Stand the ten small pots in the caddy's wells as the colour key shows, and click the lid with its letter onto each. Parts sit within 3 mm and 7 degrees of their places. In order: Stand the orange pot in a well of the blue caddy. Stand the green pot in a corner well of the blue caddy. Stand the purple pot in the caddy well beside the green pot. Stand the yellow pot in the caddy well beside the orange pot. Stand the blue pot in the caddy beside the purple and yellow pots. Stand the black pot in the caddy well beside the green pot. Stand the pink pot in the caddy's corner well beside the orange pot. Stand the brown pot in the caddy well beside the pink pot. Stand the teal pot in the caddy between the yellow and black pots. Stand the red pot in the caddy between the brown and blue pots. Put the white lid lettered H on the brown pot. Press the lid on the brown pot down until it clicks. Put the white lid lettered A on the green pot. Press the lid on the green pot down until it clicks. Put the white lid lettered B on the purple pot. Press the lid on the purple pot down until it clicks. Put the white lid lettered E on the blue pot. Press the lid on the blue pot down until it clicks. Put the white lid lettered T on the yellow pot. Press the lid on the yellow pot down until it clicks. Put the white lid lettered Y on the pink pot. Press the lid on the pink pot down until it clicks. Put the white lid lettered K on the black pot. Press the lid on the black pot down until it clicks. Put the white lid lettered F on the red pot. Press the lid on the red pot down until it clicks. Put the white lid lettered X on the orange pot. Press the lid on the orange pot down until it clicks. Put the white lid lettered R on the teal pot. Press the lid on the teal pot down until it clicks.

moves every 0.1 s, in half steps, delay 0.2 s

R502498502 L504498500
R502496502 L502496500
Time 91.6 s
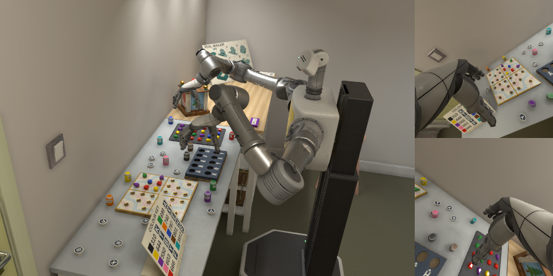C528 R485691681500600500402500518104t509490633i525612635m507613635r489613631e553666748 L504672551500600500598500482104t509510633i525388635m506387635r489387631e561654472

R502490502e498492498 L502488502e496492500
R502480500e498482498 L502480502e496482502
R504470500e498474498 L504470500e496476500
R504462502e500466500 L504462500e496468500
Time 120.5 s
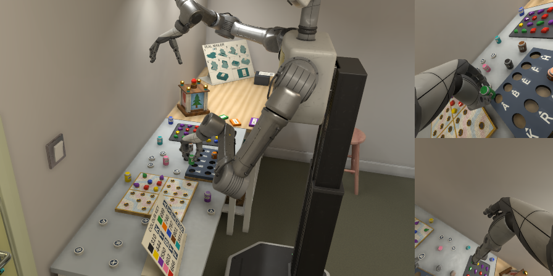C528 R462626655500600500402500518104t509490633i525612635m507613635r489613631e530601722 L493725618500600500586500449021t516468634i525429635m507432635r489454560e531687519

L504500498t500485496
L504514500t500485496
L504528502t500485496
L504536500502498500500t500485496
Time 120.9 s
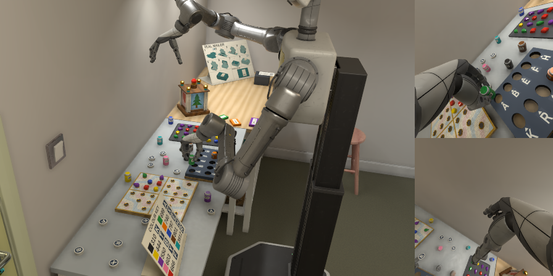C528 R462626655500600500402500518104t509490633i525612635m507613635r489613631e530601722 L493726618500600500586500449021t516468634i525429635m507432635r489454560e532687519

L504536498t500485496
L504528498t500485496
L502520500t500485496
L500518498t500485496
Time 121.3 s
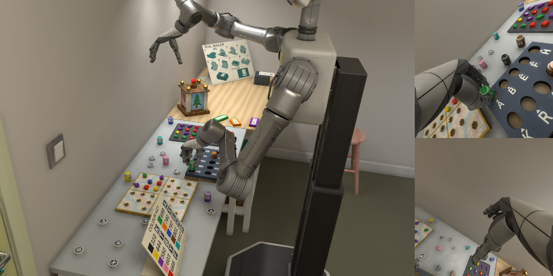C528 R462626655500600500402500518104t509490633i525612635m507613635r489613631e530601722 L494733619500600500587500450021t516468634i525429635m507432635r489454560e535689519

L502516498t500488497i499506498m500506498
L502514498t500496499i500502499m500502499
L502510500t500501500i500499500m500499500
L502504500
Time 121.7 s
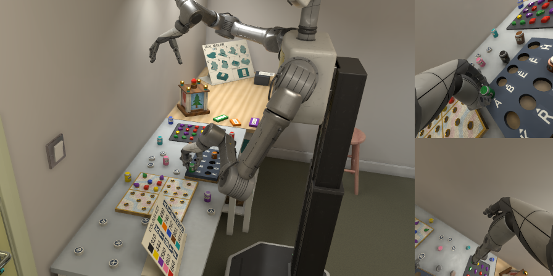C528 R462626655500600500402500518104t509490633i525612635m507613635r489613631e530601722 L494738619500600500587500450021t515468634i525429635m507432635r489454560e536689519

Li500499500m500499500
Lt500501500i500499500m500499500
Lt500503500i500497500m500497500
Lt499507500i500494500m500492500r500501503
Lt499505500m500493500r500501506
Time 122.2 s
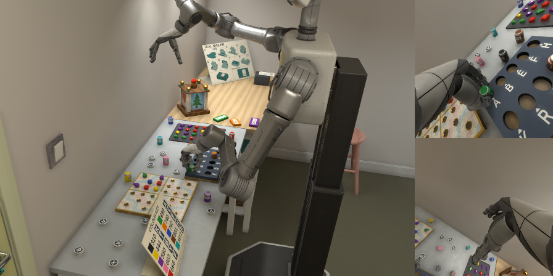C528 R462626655500600500402500518104t509490633i525612635m507613635r489613631e530601722 L494739619500600500587500450025t515470634i526427635m507430635r489454560e537690520

Li500498500r500501506
Lr500501506
L502486498r500501505e486494499
L502470496r500501504
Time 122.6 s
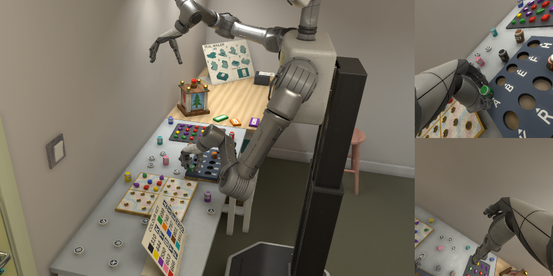C528 R462626655500600500402500518104t509490633i525612635m507613635r489613631e530601722 L494739619500600500587500450037t514476634i526422635m507422635r489455566e537690520

L509452480
L518442457
L529454431
L538476408e524488415
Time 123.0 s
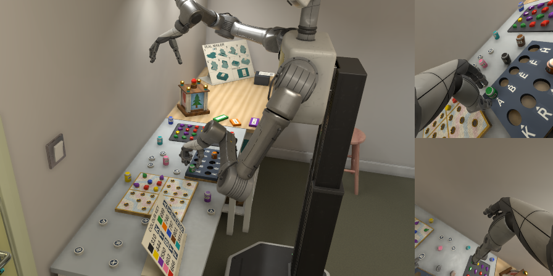C528 R462626656500600500402500518104t509490633i525612635m507613635r489613631e530601722 L495731616500600500587500450037t514476634i526423635m507422635r489456571e535689518

L542492398e534482402
L541500396
L541506396
L542510402
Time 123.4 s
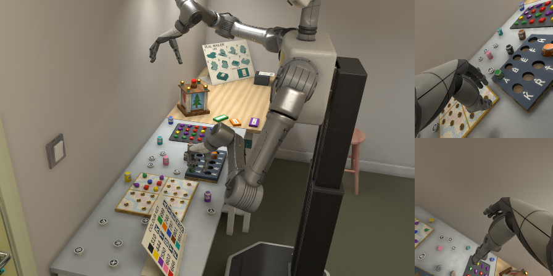C528 R462626655500600500402500518104t509490633i525612635m507613635r489613631e530601722 L503726597499600501587501450037t514476634i526423635m507422635r489456571e541686500

L536512414e542464418
L529514433
L520514453
L513510473
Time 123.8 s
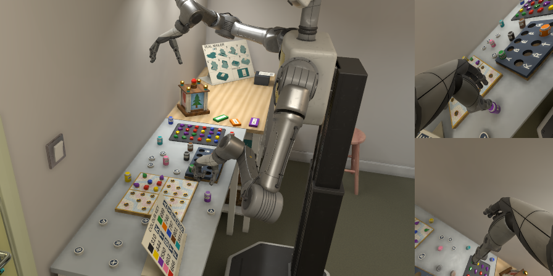C528 R462626655500600500402500518104t509490633i525612635m507613635r489613631e530601722 L511729578500600501587501450037t514476634i526423635m507422635r489456571e552680480

L507506488
hold
L502500498
hold
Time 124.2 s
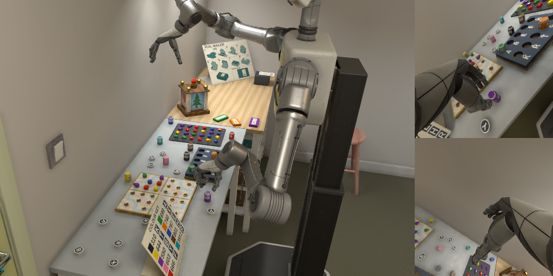C528 R462626655500600500402500518104t509490633i525612635m507613635r489613631e530601722 L513731572500600500587500450037t514476634i526423635m507422635r489456571e557677474

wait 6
L502516504
L500534506500502500500
L500540506
L500538502t500498500i500501500m500502500
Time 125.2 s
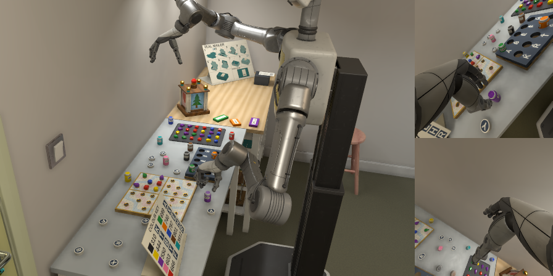C528 R462626655500600500402500518104t509490633i525612635m507613635r489613631e530601722 L513732572500600500587500450037t514476634i526423635m507422635r489456571e557677474

L502528500t501495500i500504500m500505500
L502516500m500505500
L502508500t501496500i500504500m500505500
Lt501496500i500504500m500505500e490498500
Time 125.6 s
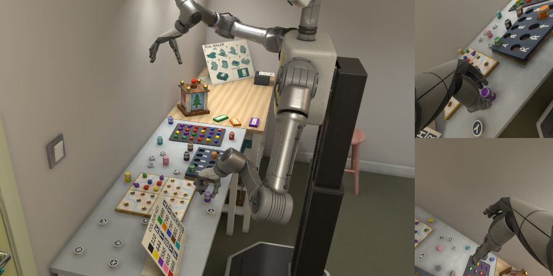C528 R462626655500600500402500518104t509490633i525612635m507613635r489613631e530601722 L512740573500600500586500449033t515474634i526424635m507424635r489456571e559679476

Li500504500m500505500
Lt500501500i500504500m500501500
Li500504500
Li500504500
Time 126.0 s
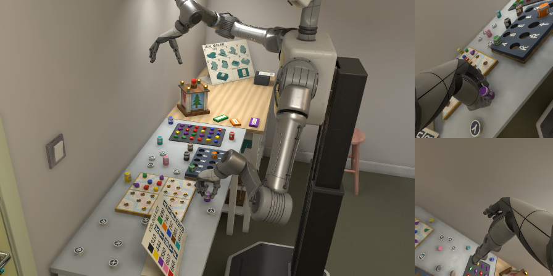C528 R462626655500600500402500518104t509490633i525612635m507613635r489613631e530601722 L513741573500600500586500449024t515470634i526429635m507430636r489456571e558679476

Lt500495499i499500500m500503499
Lt501488498i499502499m500506498r500500498
L502496500t501488498r500500497
L502482500t501489497i500505498m500506498r500500497
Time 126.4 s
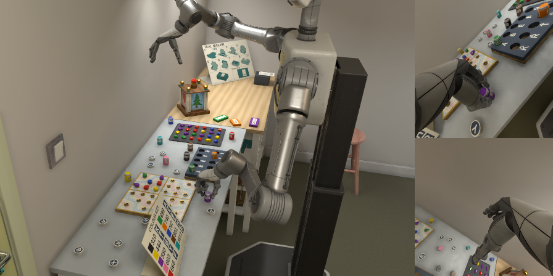C528 R462626655500600500402500518104t509490633i525612635m507613635r489613631e530601722 L513741573500600500586500449024t515472634i526432636m507430636r489456571e558679476

L500464502t501489497r500500497
L497444512t501489497r500500497
L493430530t501489497i499505499r500500497
L485438561t501488497m499507497r500499497e448522556
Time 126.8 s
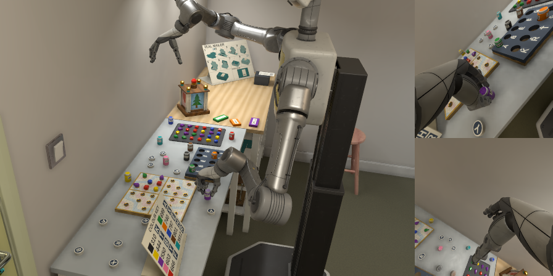C528 R462626655500600500402500518104t509490633i525612635m507613635r489613631e530601722 L512738573500600500586500449022t515469634i526432635m507431635r489456567e558678476

L476458587t500489498r500499497e438534587
L472474601t500489497r500499497e439536603
L473484605t500489497m500506498e445532609
L473488605t501487496i499506498r500499498e451524610
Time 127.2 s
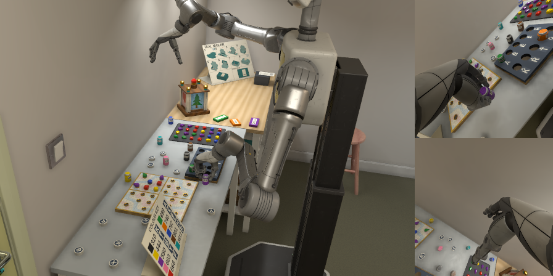C528 R462626655500600500402500518104t509490633i525612635m507613635r489613631e530601722 L509726585500600500586500449021t515469634i526432635m506431635r489455563e548682486

L473490603500500500500t501485496i499507498m500507497e455516608
L474492601t501484496m500509497r500499499e461510604
L474498597t501484496e466504598
L478502583t501484496e474500583
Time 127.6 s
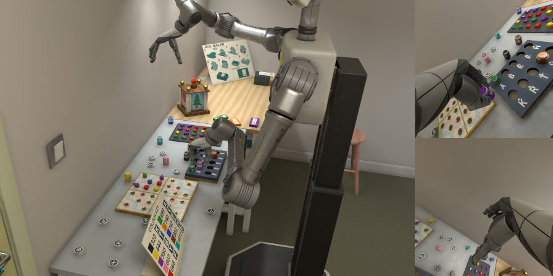C528 R462626655500600500402500518104t509490633i525612635m507613635r489613631e530601722 L502723608500600500586499450021t515469634i526432635m507431635r489454561e538688510

L483506563t501484496e483498563
L490508540t501484496e490498540
L495506522t501484495
L498504506t500487496i499506498m500507497
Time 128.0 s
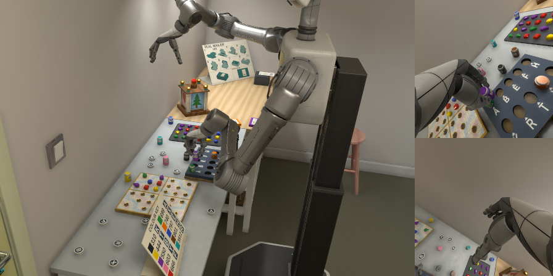C528 R462626656500600500402500518104t509490633i525612635m507613635r489613631e530601722 L497724627501600499586499450021t515469634i526432635m507431635r489454560e532689528

L500500500t500490497i499505499m500506498
Lt500490497
Lt500489497
L502498500t500489497
